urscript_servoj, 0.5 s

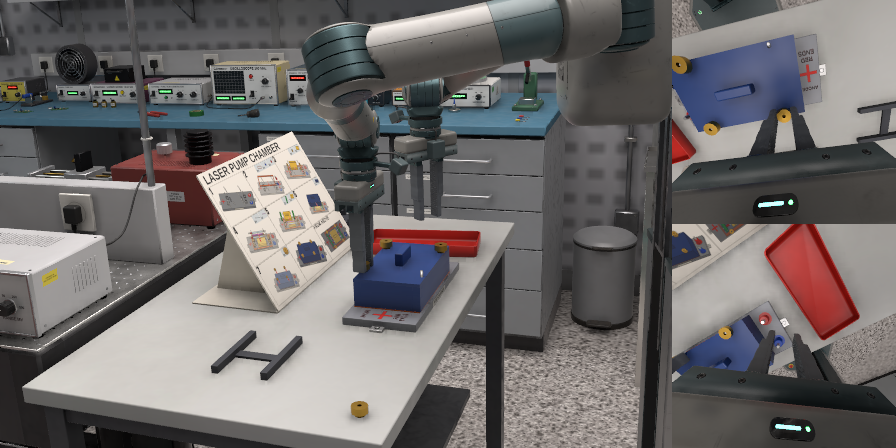R joints 57 34 -83 134 -118 99 145, 386 -118 121, 0 0 -100, -76 -65 0, 33. L joints 86 28 -117 114 -107 66 -105, 495 108 90, 0 0 -100, 27 96 0, 25. Torso joints 876. Base. Camera 282 1595 633, 17 -94 -29, -99 -16 -5
servoj([0.9986, 0.5965, -1.4543, 2.3342, -2.0627, 1.7363, 2.5358]) # right
rq_move(189) # right
servoj([1.4974, 0.4821, -2.0362, 1.9860, -1.8590, 1.1446, -1.8268]) # left
rq_move(206) # left
set_torso([0.876])
set_base([0.000, 0.000, 0.0000])

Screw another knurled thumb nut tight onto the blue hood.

servoj([0.9988, 0.5965, -1.4540, 2.3356, -2.0626, 1.7367, 2.5368]) # right
servoj([1.5697, 0.4436, -2.1360, 1.9897, -1.8369, 1.0611, -2.6896]) # left
rq_move(222) # left
